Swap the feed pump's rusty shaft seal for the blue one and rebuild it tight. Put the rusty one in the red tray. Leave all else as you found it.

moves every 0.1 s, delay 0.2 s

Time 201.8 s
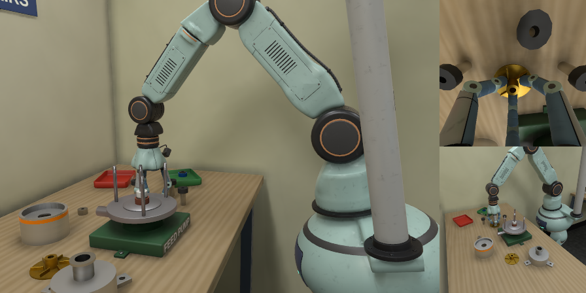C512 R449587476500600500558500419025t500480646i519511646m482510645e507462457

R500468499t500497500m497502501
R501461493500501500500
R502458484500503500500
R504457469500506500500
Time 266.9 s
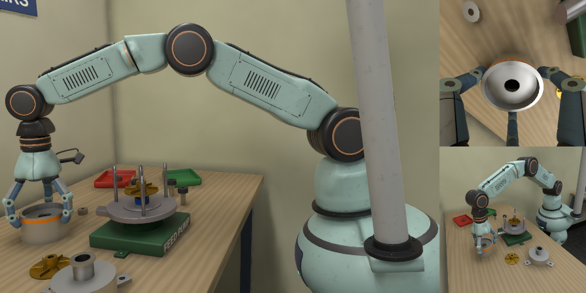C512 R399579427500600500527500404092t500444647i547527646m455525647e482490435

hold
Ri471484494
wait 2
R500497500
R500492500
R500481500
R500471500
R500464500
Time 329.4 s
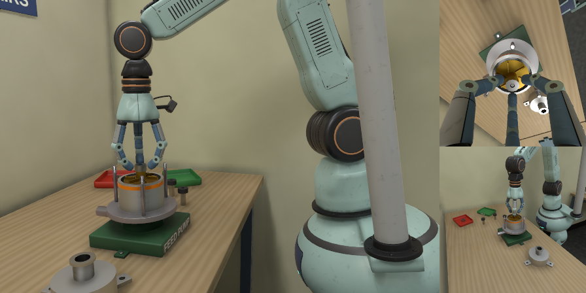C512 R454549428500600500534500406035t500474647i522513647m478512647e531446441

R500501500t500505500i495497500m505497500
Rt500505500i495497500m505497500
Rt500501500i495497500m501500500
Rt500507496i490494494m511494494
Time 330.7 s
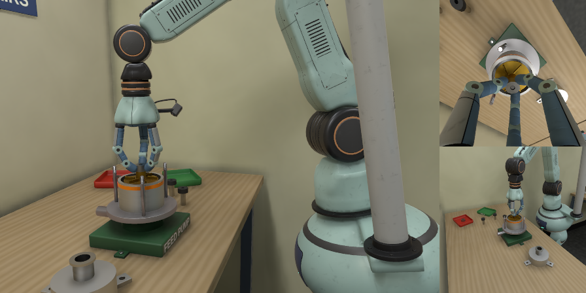C512 R454550428500600500490500400018t500483646i517502646m489513646e530446441

R501498499500510500500i468501483m513472485
R501498499i467503483m512471484
Rt501519489i467504483m511469483
Rt501519489i466505483m511468483
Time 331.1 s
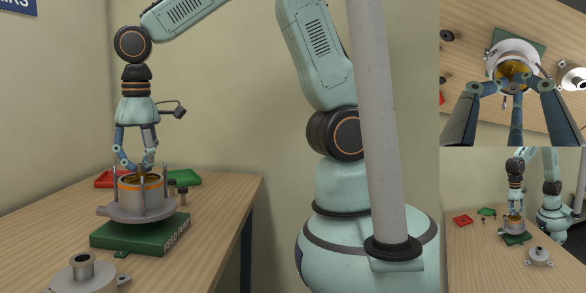C512 R454550429500600500456500410018t500483645i518498645m493515645e530446441

Rt501515493i473503488m510475488
Rt500505498i492499497m505493497
Rt500499500i501500500m499501500
Rt500497500i502502500m497501500
Rt500496500i503503500m496501500
hold
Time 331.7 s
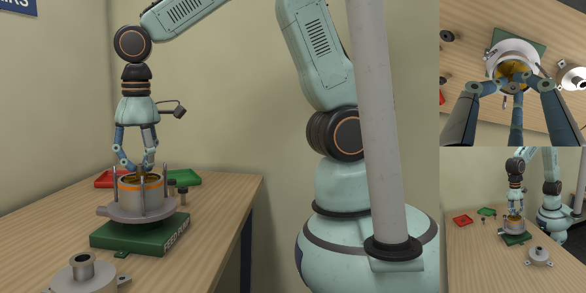C512 R454550428500600500456500410022t500481646i519498646m493517645e530446441

hold
Rt500501500i501505501m495499501
Rt500500501i499507501m493496501
Rt500499500i499508501m493496501
Rt500499500i499506500m495496500
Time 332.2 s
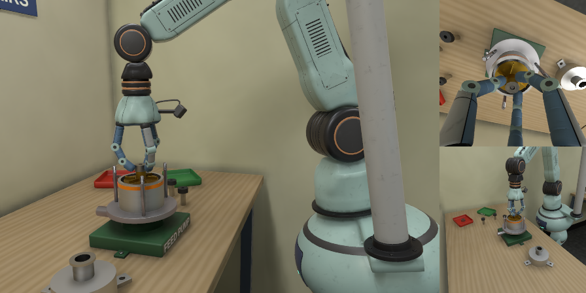C512 R454550428500600500455500411027t500478646i522502646m489517645e531446441

Rt500499500i499504500m497498500
hold
R500499500
R500495500
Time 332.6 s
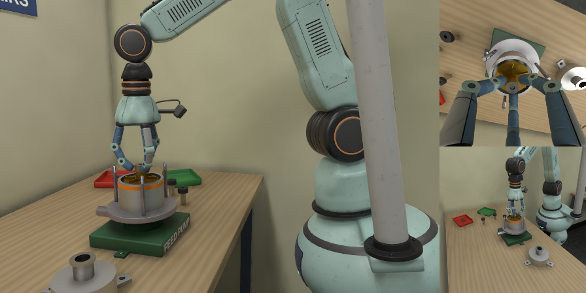C512 R454550428500600500455500411029t500478646i520510646m481512646e531446441

R500489500t500493500i506504500m494503500
R500484499t500482500i516510500m484509500
R500483497t500471500i525515500m475514500
R499488493500497500500t500467500i530517500m470517500
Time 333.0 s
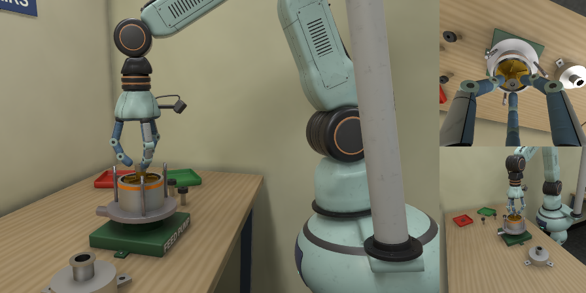C512 R454546428500600500455500411036t500473647i523513646m478513646e532446441

R498495488500494500500m478512500
R496500482500493500500
R496500479500492500500
R496500477500491500500
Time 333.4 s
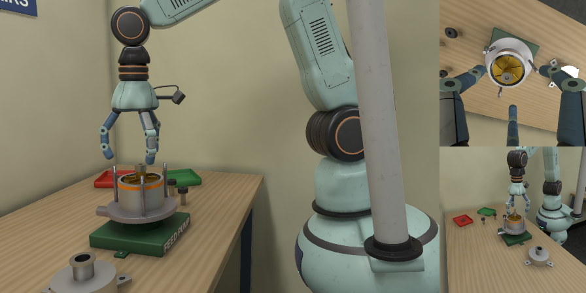C512 R454542424500600500461500408106t500438647i553530647m448530647e533445440

R496500477500491500500
R495500477499491500500
R495501478499491500500
R496500478500491500500
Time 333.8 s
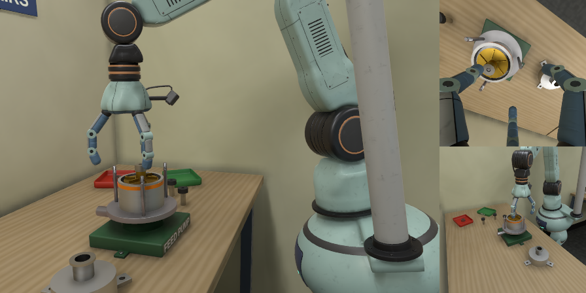C512 R452542414500600501473501404110t500437647i555531647m446531647e530447438

R496500477500491500500
R496500476500491500500
R496500477499491500500
R495500478499491500500
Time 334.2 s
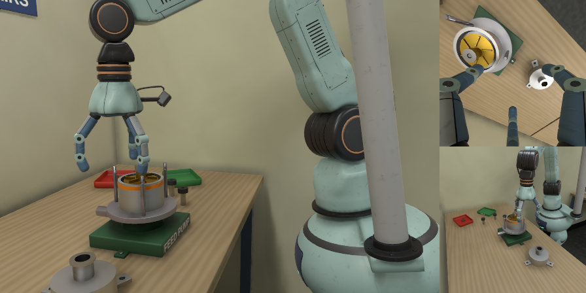C512 R450542404500600501487501401110t500437647i555531647m446532647e526448435

R495500477500491500500
R496500476500491500500
R496501477500491500500
R496505477499490500500
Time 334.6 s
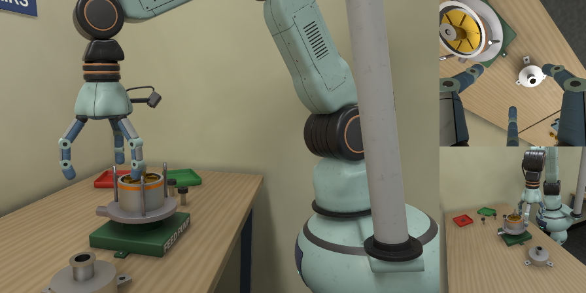C512 R448542394500600501501501400110t500437647i555531647m446532647e522450431

R495511478499491500500
R495522477500492500500
R495532477500492500500
R496538477500493500500
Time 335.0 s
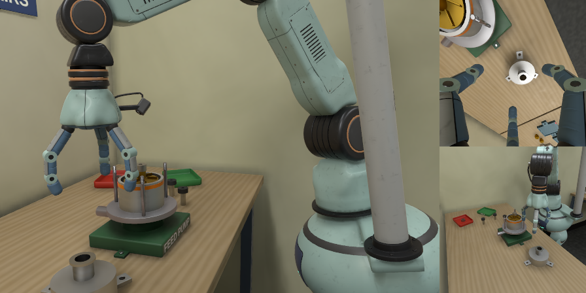C512 R446546383500600500515500401110t500437647i555531647m445532647e518453426

R496540479499495501500
R497533483499496501500
R498525488500497500500
R499514494
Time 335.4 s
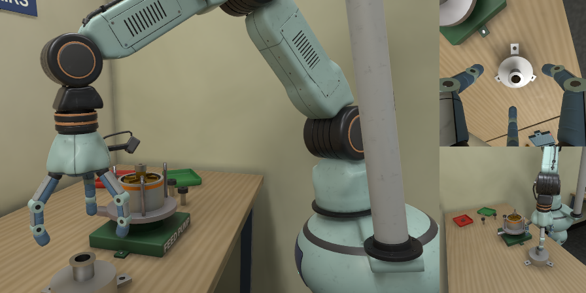C512 R445562374500600500524500403110t500437647i555531647m445532647e510460419

R500507497
hold
hold
hold
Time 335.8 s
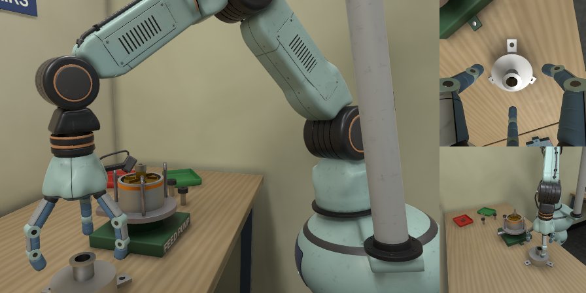C512 R444568371500600500526500403110t500437647i555531647m445532647e507464415

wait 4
R499503500
R498508500
R498516500
R498522500
R499524500
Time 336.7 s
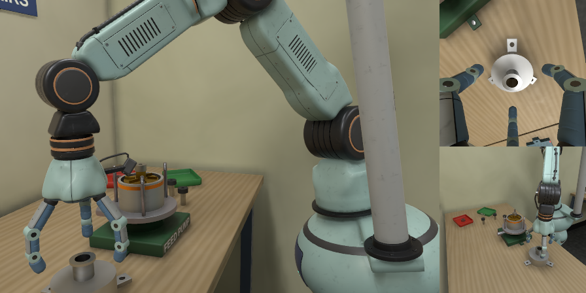C512 R444569371500600500526500403110t500437647i555531647m445532647e506464415

R500524500
R500520500
R500514500
R500508500
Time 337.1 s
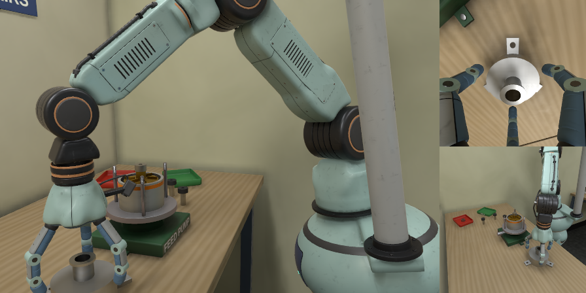C512 R444580371500600500526500403110t500437647i555531647m445532647e503468413

R500504500
hold
hold
Rt500508500i495498500m504497500
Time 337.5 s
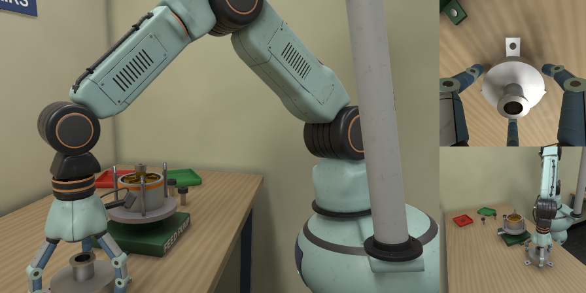C512 R443584371500600500526500403110t500437647i555531647m445532647e501470412

hold
Ri495498500m505497500
Rt500501500i496497500m505498500
Ri496497500m505498500
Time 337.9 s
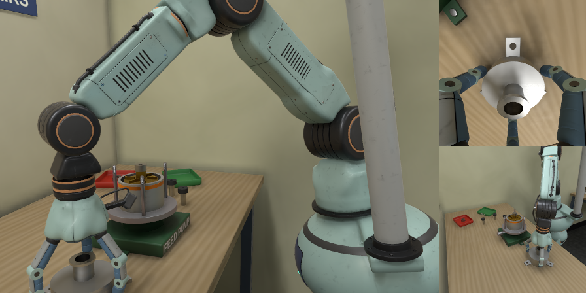C512 R443584371500600500526500403100t500444647i551530647m449529647e501470412

Ri496497500m505498500
Rt500502500i500500501m504497500
Rt500503500m500499500
Rt500504500
Ri493496500m507496500
Rt500512499i481489498m519490498
Rt500520497i472484494m529484494
Rt500522497i471483494m530483493
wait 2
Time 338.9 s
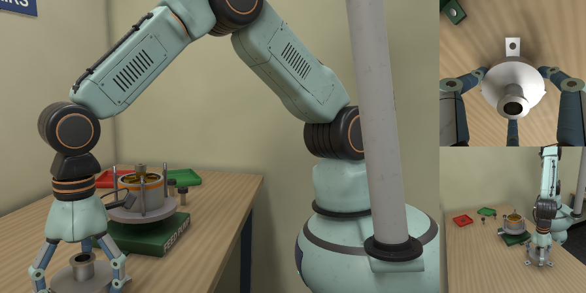C512 R443584371500600500526500403091t500447646i547528647m455526646e501470412

R500497500
R500492500
R500482500
R500473500
R500465500
R500463500
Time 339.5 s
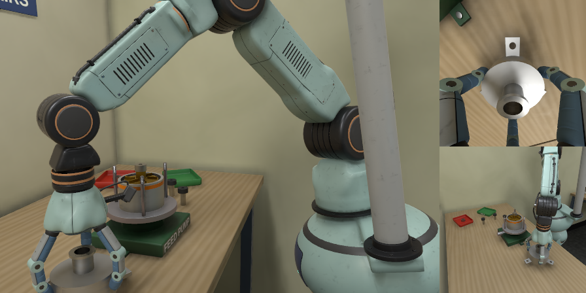C512 R443579371500600500526500403091t500446646i548527647m455526646e502469413

R501463502
R501464505
R502464513
R504465522
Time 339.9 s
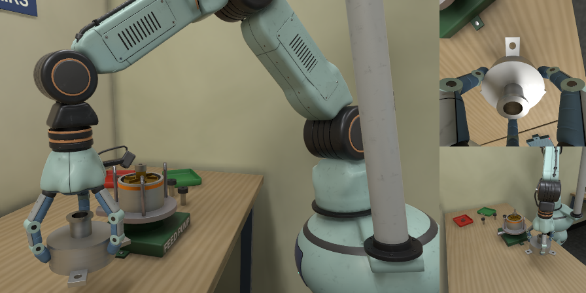C512 R444564372500600500526500403091t500446646i548527647m455526646e507463416

R507464531
R508465538
R509467542
R509469543
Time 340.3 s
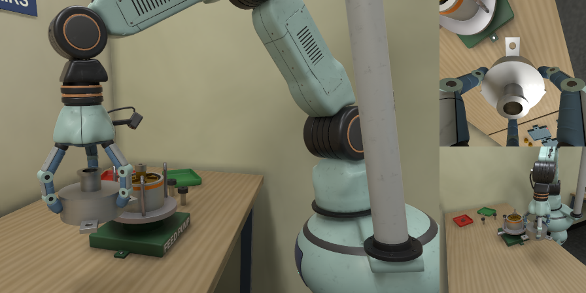C512 R446549382500600500526500403091t500446646i548527647m455526646e515456423

R509477543
R508485543
R508492542500500500500
R508496542
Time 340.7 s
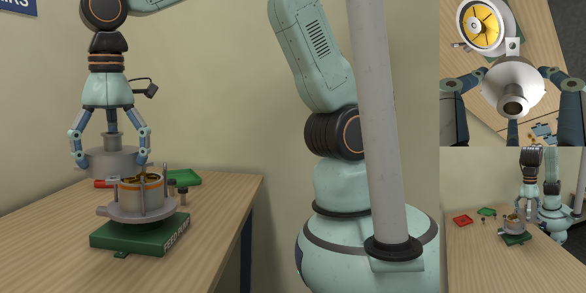C512 R449538402500600500526500403091t500446646i548527647m455526646e525449433

R509498542
R508499538
R506500530
R504502521
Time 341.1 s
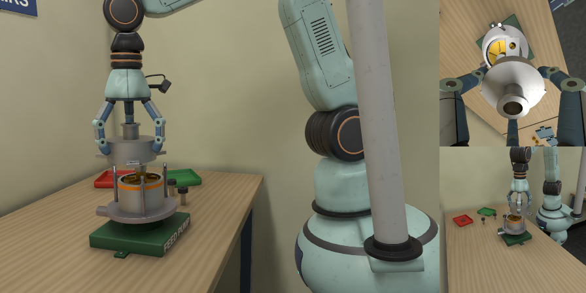C512 R453537420500600499526500403091t500446646i548527647m455526646e533446439

R502506511
R501509504
R500508501
R500504500
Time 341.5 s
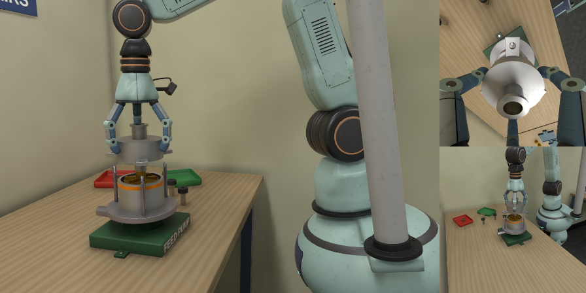C512 R454539428500600500526500403091t500446646i548527647m455526646e535445441

hold
R500499500
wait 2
R500499500
R499501500
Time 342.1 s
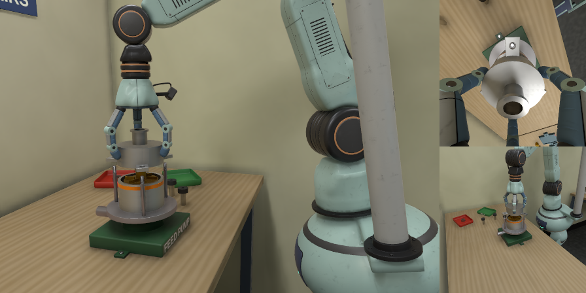C512 R454541428500600500526500403091t500446646i548527647m455526646e534445441

R499503500
R500505500
R500505500
R500503500
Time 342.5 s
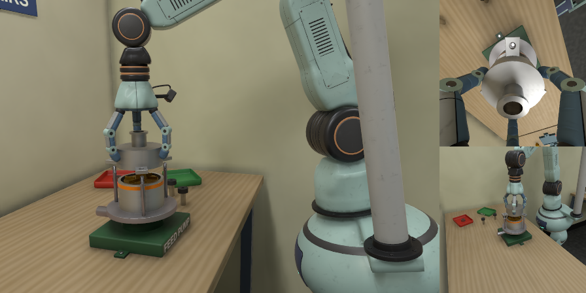C512 R454543428500600500526500403091t500446646i548527647m455526646e533445441

hold
hold
hold
R500503500i471485494m529485493
R500507500
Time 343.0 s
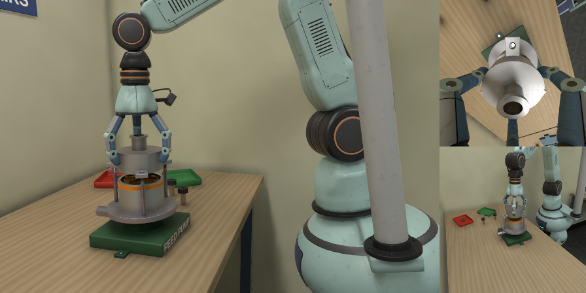C512 R454544428500600500526500403091t500446646i548527647m455526646e532446441

R501510500
R500512500
R500509500
R500505500t500516498i478488497m522488496
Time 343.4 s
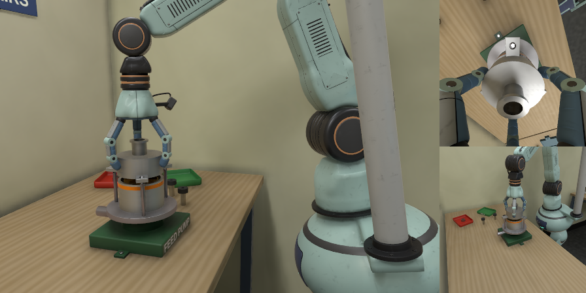C512 R454548428500600500526500403091t500447646i548527647m455526646e531446441

R501502500t500505500i492496500m508496500
Rt500499500i501500500m499500500
Rt500497500i503501500m498501500
Rt500495500i504502500m496502500
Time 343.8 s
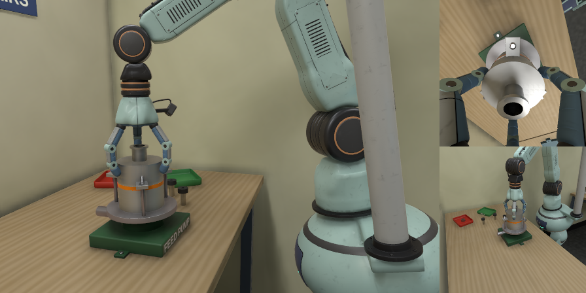C512 R454550428499600500526500403093t500446646i548528647m454527647e530447440

Rt500493500i506503500m493504500
Rt500495500i503502500
Rt500498500i501500500m497502500
hold
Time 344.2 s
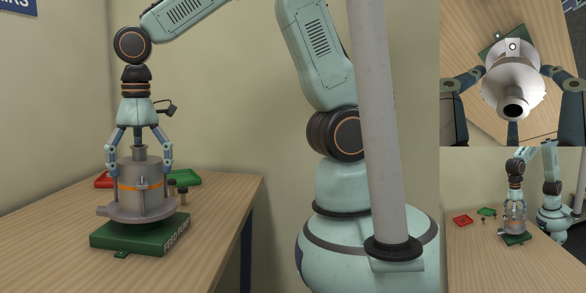C512 R454551428500600500526500403105t500439646i553531647m448530647e530447441

hold
Ri499500500
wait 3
R500497500
R500491500
R500481500
R500471500
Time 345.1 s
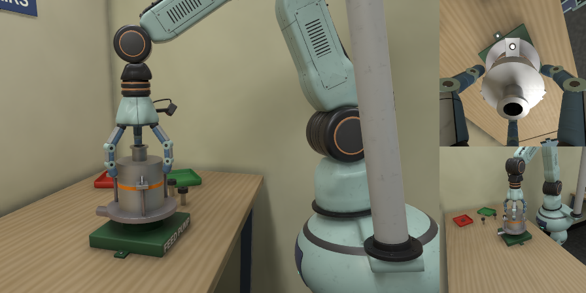C512 R454550428500600500526500403107t500439646i553531647m447531647e530446441

R500468500
R500471500
R499479502
R498488505500499500500t500506500i495497500m505497500
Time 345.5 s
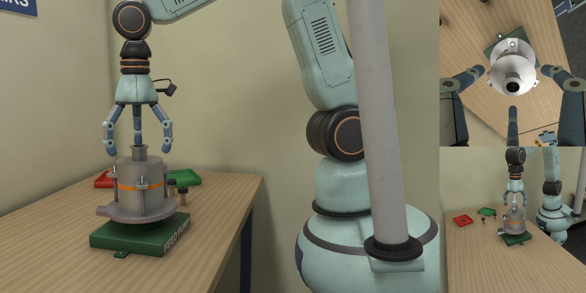C512 R454537428499600500526500403107t500439646i553531647m447531647e535445441

R495495516500497500500t500512500i490494500m510494500
R492498528500496499500i490494500m510494500
R489501539500495499500t500507500i490494500m510494500
R486503548500493500500t500504500i490494500m510494500
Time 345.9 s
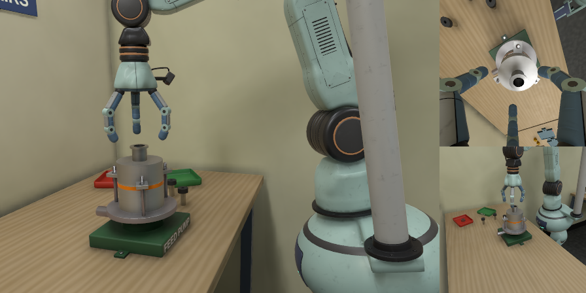C512 R452533433500600500529500404091t500447647i547527647m453527647e536444442

R485509552500492500500t500504500i490494500m510494500
R485516552500492501500t500511500i490494500m510494500
R485527552501493501500t500512500i489494500m510494500
R485535554501493500500t500512500i490494500m510494500
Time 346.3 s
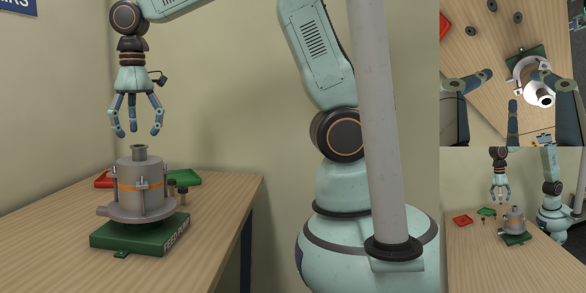C512 R446535454500600499538499408069t500454647i535520647m465520647e530447445

R484539553501492500500t500512500i495497500m504497500
R484541552501492501500t500505500i496498500m505497500
R487538546501494501500t500505500
R490535538501495501500t500503499i495497498m505497498
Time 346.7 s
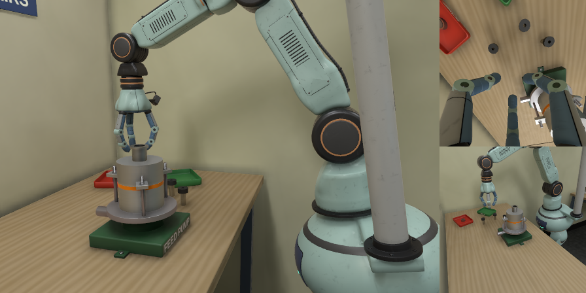C512 R439551478501600499549499413043t500470647i525514647m474515647e518454452

R493528524501496501500t500510497i487493495m512493495
R495520513t500501500i501500500m500501500
R498511505i504502502
R500505501500500500500
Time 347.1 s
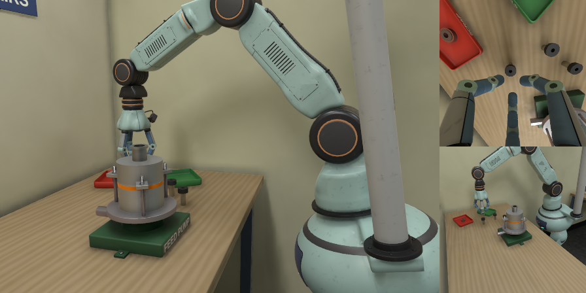C512 R435564492500600500555500417026t500477645i517510644m483510644e508463460

Rm497501501
R500501500
hold
hold
hold
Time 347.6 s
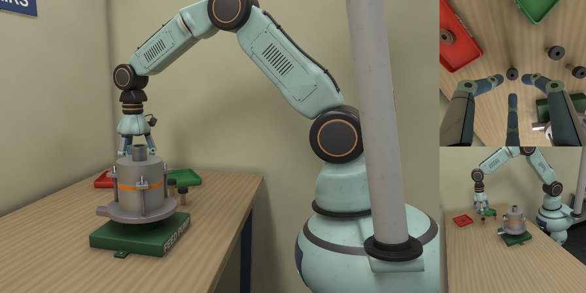C512 R435567493500600500555500417037t500473646i523513647m477513646e506464462

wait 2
R499504499
R499510499
R499519499
R499524500
R499523500
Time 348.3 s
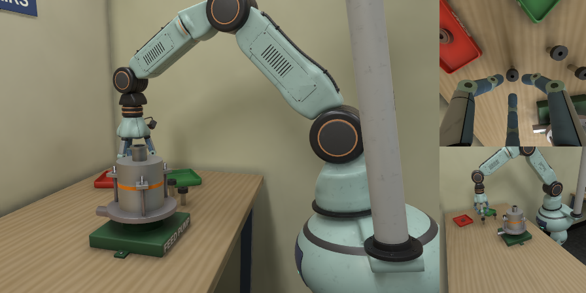C512 R435570492500600500555500417037t500473646i523513647m477513646e505465462

R500519500
R500511500
R500505500
hold
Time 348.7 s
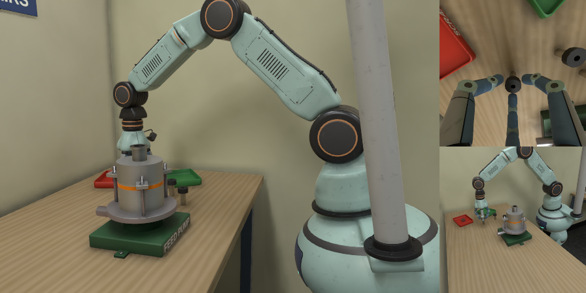C512 R434579492500600500555500417037t500473646i523513647m477513646e502469463

R500501500
Rt500504500i495497500m504498500
hold
Rt500505500i495497500m504498500
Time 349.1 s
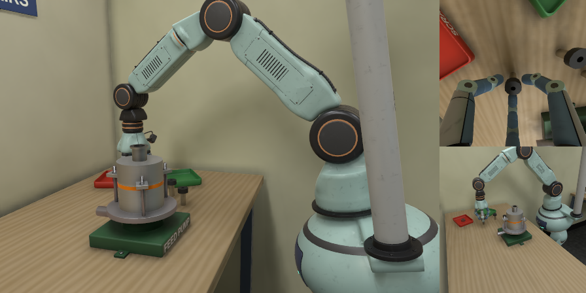C512 R434580492500600500555500417037t500473646i523513647m477513646e502469463

Rt500504500i495497500m504498500
Rt500504500i495497500m504498500
Rt500499500i499500499m504498500
Rt500505498i492495496m507496497
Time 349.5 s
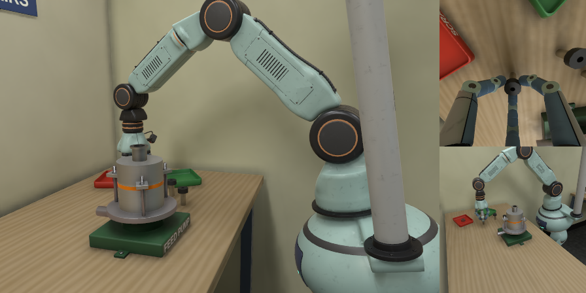C512 R434580492500600500555500417026t500479647i518510647m482511647e502469463

Rt500512495i485491492m513492493
Ri484491492m513492493
Ri485492492m513493493
Rt500511495
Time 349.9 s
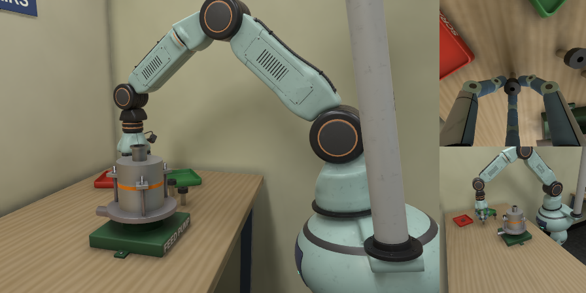C512 R434580492500600500555500417023t500480646i517509647m483509646e502469463

hold
hold
R500497500
R500492500
R500482500
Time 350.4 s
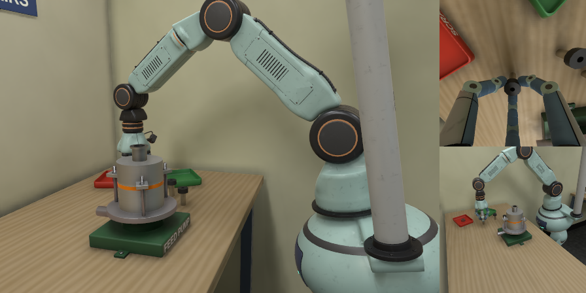C512 R434580492500600500555500417023t500480646i516509647m483510646e501469463

R501473499500499500500
R503467496500496500500
R505466491500493500500
R510464483500490500500t500511495i485492492m514492492
